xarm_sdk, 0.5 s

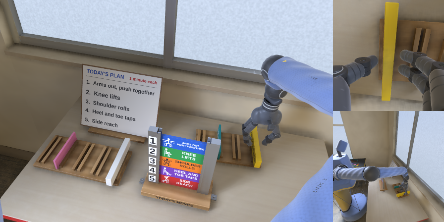R 873 -459 79, -1 0 -100, -6 100 0, 40, tips 0 -32 176, 15 31 178, -15 31 178. Camera 19 -217 900, 75 13 -65, 20 -98 5
arm.set_servo_cartesian([872.6, -459.5, 78.8, -179.8, -0.6, -176.5])
arm.set_gripper_position(222)
arm.move_thumb(0.0, -31.7, 176.5)
arm.move_index(15.2, 30.7, 177.8)
arm.move_middle(-15.2, 30.6, 178.1)

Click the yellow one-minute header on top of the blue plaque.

arm.set_servo_cartesian([878.7, -459.3, 54.8, -179.8, -0.4, -176.5])
arm.set_gripper_position(127)
arm.move_thumb(0.0, -22.0, 176.4)
arm.move_index(15.2, 23.1, 177.8)
arm.move_middle(-15.2, 21.1, 178.1)
